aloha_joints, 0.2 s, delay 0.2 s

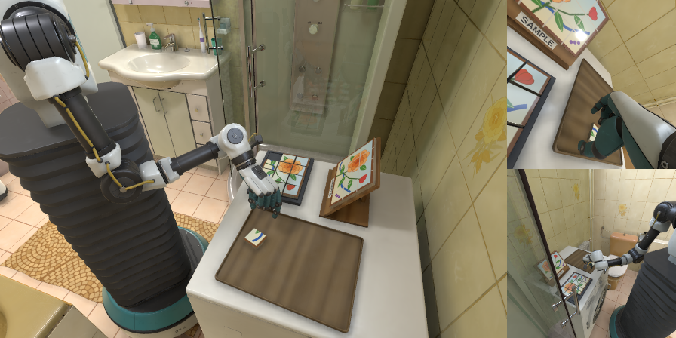R joints 1 13 95 -31 -89 59, 369 -430 53, -19 -20 -96, 44 -89 10, 38, tips 15 10 124, 15 84 125, 6 43 74, -10 40 66, -22 40 59. Torso joints 445. Base. Camera 108 -892 674, 34 67 -66, 88 -48 -4
[0.017, 0.231, 1.666, -0.545, -1.546, 1.025, 0.40, 0.015, 0.010, 0.124, 0.015, 0.084, 0.125, 0.006, 0.043, 0.074, -0.010, 0.040, 0.066, -0.022, 0.040, 0.059, 0.445, 0.000, 0.000, 0.000]

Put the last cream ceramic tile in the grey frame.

[0.040, 0.330, 1.528, -0.471, -1.708, 0.949, 0.40, 0.015, 0.010, 0.124, 0.015, 0.084, 0.125, 0.006, 0.044, 0.074, -0.010, 0.040, 0.066, -0.022, 0.040, 0.059, 0.445, 0.000, 0.000, 0.000]
